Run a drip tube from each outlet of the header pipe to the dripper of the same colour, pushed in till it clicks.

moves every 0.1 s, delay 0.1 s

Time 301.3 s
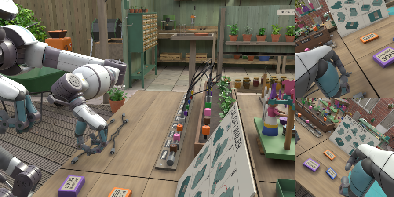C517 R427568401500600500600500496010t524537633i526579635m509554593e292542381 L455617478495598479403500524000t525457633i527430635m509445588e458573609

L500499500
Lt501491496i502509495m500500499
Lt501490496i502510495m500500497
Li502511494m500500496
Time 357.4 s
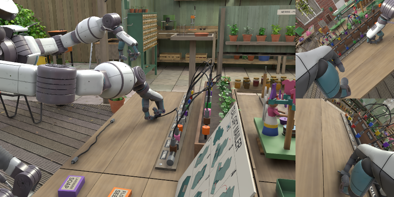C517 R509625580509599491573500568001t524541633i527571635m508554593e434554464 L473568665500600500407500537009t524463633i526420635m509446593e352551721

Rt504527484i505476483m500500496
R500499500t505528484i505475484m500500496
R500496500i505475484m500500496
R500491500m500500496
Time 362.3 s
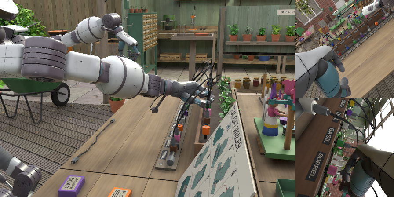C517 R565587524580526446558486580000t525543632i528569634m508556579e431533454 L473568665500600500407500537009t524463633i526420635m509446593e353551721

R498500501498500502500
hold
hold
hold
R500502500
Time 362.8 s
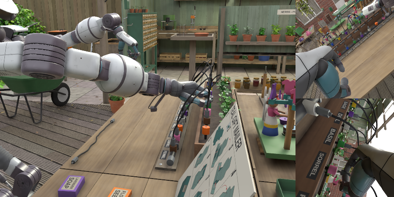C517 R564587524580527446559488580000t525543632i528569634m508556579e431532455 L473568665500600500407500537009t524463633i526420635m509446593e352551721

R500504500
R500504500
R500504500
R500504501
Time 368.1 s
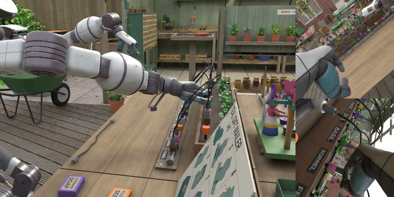C517 R564586524579521442559499580000t525549633i528565635m509556579e432530457 L472567665500600500407500537009t524463633i526420635m509446593e352551721

R500500500t499494499i499508499m500498510
R499501501t498488500i498514500m500500508
R493500505t499487501i497516501m500501508
R486497511t500490501i498510501m500500505
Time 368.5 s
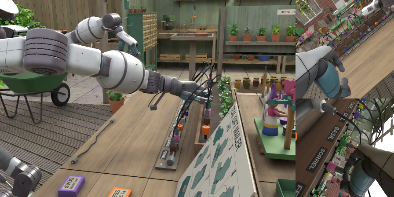C517 R564585523579521442559499581000t524544632i528572634m509554588e432529457 L473568665500600500407500537009t524463633i526420635m509446593e353551721

R472494518t500497501i499502501e497489497
R460492523t500501500e496485496
R451489526t500502500i500498500e495485494
R446489525e495485494
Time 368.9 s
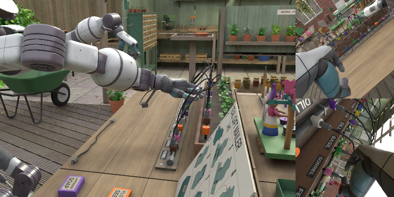C517 R550583532579520443559499581010t524536633i526580636m509554593e430524455 L473568665500600500407500537009t524463633i526420635m509446593e352551721

R445490524e496484496
R445491523500501501500e497486500 Le500498500
R448491522504506506500e500487506 Le501498500
R452493520509512511500e503490513
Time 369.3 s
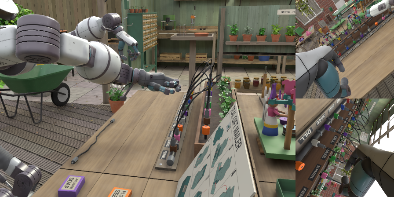C517 R526578541579522442559499581009t524537633i526579635m509554593e429518454 L473568665500600500407500537009t524463633i526420635m509446593e353551721

R458493519512515514500e504492514
R462494518514516515500e505499513
R465496516516517514500e506504513
R468496514517517514500e505506509 Le500502500
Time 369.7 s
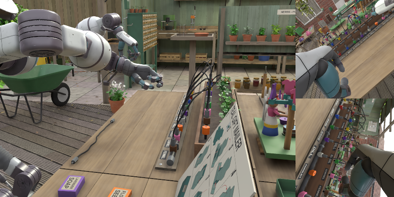C517 R508577548559547435574500567009t524537633i526579635m509554593e430517459 L473568665500600500407500537009t524463633i526420635m509446593e352551721

R470495513518517513500e504506507
R470498512519517512500
R472497511519517510500
R472500510520517509500
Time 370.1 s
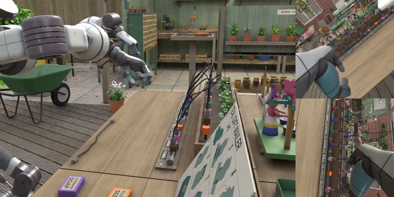C517 R495576552536570438587499550009t524537633i526579635m509554593e431520461 L473568665500600500407500537009t524463633i526420635m509446593e352551721

R473502509520517508500e502519496
R473505509521517507500e501521494
R472508509521517506500e500525491
R473511508521517505500e499530489
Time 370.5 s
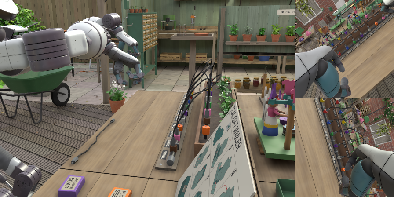C517 R480578558511591460597499524009t524537633i526579635m509554593e432531458 L473568665500600500407500537009t524463633i526420635m509446593e353551721

R473517507521516503500e497532486
R474521506521516501500e496537487
R475526506521516500500e494542486
R477531505521516499500e491546485
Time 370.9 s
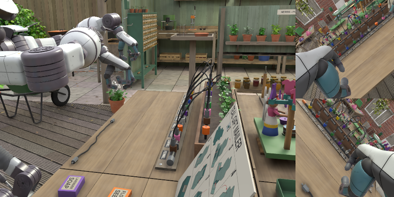C517 R470585561501599485600499503009t524537633i526579635m509554593e431542453 L473568665500600500407500537009t524463633i526420635m509446593e353551721

R479537505520515498500e489548486
R480543503518514498500e486550486
R484544503513509498500e487543491
R489539503507505498500e490533495
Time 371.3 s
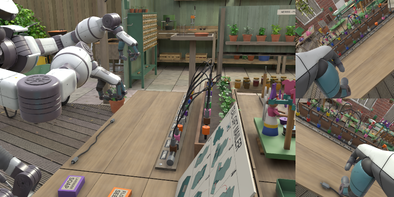C517 R460602564504598517598500479009t524537633i526579635m509554593e425567446 L473568665500600500407500537009t524463633i526420635m509446593e352551721

R493529503e495520500
R496518502e498510501
R498508501
hold
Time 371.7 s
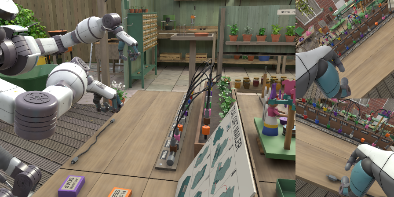C517 R457613565506598521597500476009t524537633i526579635m509554593e424573445 L473568665500600500407500537009t524463633i526420635m509446593e353551721

R500500500
hold
hold
hold
R502504504
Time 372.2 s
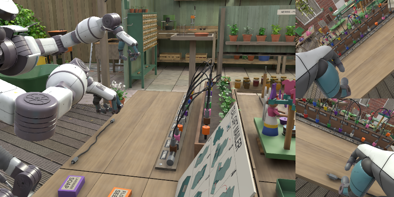C517 R457614565505598520597500476009t524537633i526579635m509554593e424573445 L473568665500600500407500537009t524463633i526420635m509446593e353551721

R503510509500499500500
R504518514500497500500
R505523516501497500500e501512511
R504524514501498500500e501510509
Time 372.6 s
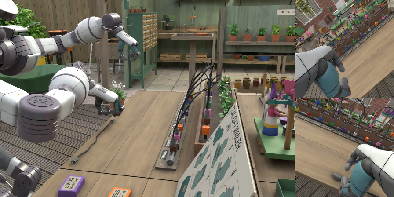C517 R459620571505598521598500479009t524537633i526579635m509554593e424577449 L473568665500600500407500537009t524463633i526420635m509446593e353551721

R503521509
R501515504500499500500
R500509500
hold
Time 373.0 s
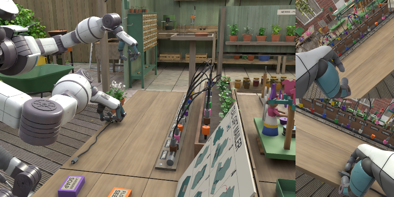C517 R459627573504598521598500480009t524537633i526579635m509554593e424580451 L473568665500600500407500537009t524463633i526420635m509446593e353551721

R500501500
Ri500498500
Rt500503500i500495500
hold
Rt500503500i501495500
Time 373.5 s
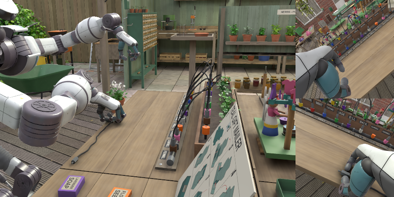C517 R459627573504598521598500480007t524538633i526577635m509554593e424580451 L473568665500600500407500537009t524463633i526420635m509446593e353551721

Rt500503500i501495500
Ri501495500
Rt501503499i501496498
R500501500t501505498i501495497m500500497
